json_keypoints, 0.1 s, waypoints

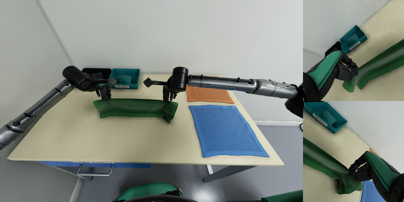R 497 -144 926, -1 -1 -100, 99 -15 -1, 0, tips 16 36 125, 22 50 126, 6 50 125, -12 47 122, -27 49 109. L 547 152 925, 0 0 -100, -99 14 0, 1, tips 15 -36 125, 22 -52 126, 5 -53 126, -13 -48 121, -28 -49 109. Base. Head -8 42. Camera 122 -12 1330, 67 -10 -73, -14 -99 1
{"right": {"points": [498.5, -142.8, 1045.6, 487.1, -142.2, 925.7, 506.9, -145.2, 925.5], "thumb": [16.2, 35.6, 125.0], "index": [21.7, 50.2, 125.6], "middle": [6.2, 49.5, 125.5], "ring": [-12.2, 46.6, 121.5], "little": [-27.2, 48.6, 109.4]}, "left": {"points": [546.8, 152.0, 1045.2, 536.7, 153.9, 925.2, 558.0, 150.8, 925.2], "thumb": [14.6, -35.9, 124.6], "index": [21.8, -51.7, 126.1], "middle": [4.5, -53.0, 126.4], "ring": [-12.6, -47.6, 121.4], "little": [-28.0, -49.1, 109.2]}, "base": [0.0, 0.0, 0.000], "head": [-0.138, 0.732]}

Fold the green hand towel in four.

{"right": {"points": [511.0, -144.5, 1042.0, 500.4, -144.0, 922.0, 520.2, -147.0, 921.9], "thumb": [21.1, 78.7, 100.6], "index": [18.2, 24.9, 112.2], "middle": [4.9, 37.7, 118.9], "ring": [-12.2, 46.7, 121.6], "little": [-27.2, 49.3, 109.4]}, "left": {"points": [558.8, 151.2, 1041.6, 550.4, 152.8, 921.4, 570.2, 150.0, 921.7], "thumb": [21.3, -78.6, 100.5], "index": [18.0, -25.9, 113.1], "middle": [4.6, -38.8, 118.5], "ring": [-12.4, -47.9, 121.6], "little": [-27.9, -49.8, 109.2]}, "base": [0.1, 0.1, 0.000]}
